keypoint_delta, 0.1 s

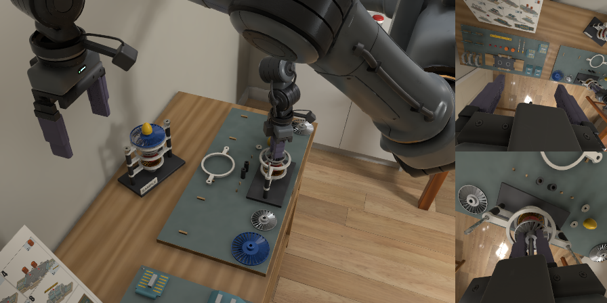R 175 887 967, 0 100 0, -24 0 97, 20. L -210 417 499, 0 100 0, 32 0 95, 94. Base. Camera 1042, 2 68 73, 100 -3 0

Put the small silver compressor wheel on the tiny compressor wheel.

R500502501502500488496500512 L500500500
